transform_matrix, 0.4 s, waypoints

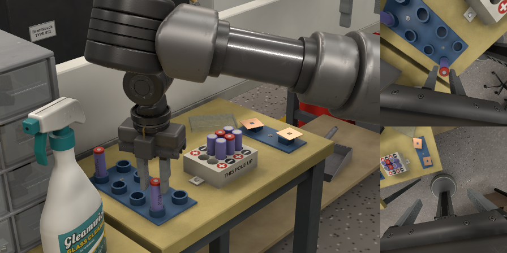R 376 -88 309, 0 0 -100, 0 -100 0, 110. L 469 392 75, 0 0 -100, -87 -49 0, 28. Camera -281 972 681, 66 -59 -46, -67 -74 -2
right matrix: 1.000 0.000 0.000 0.376 0.000 -1.000 0.000 -0.088 0.000 0.000 -1.000 0.309; gripper: 0.110
left matrix: 0.488 -0.873 -0.003 0.469 -0.873 -0.488 0.001 0.392 -0.003 0.002 -1.000 0.075; gripper: 0.028

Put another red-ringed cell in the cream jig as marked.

right matrix: 1.000 -0.001 -0.001 0.376 -0.001 -1.000 0.001 -0.088 -0.001 -0.001 -1.000 0.309
left matrix: 0.488 -0.873 -0.002 0.469 -0.873 -0.488 0.001 0.391 -0.002 0.001 -1.000 0.080; gripper: 0.016
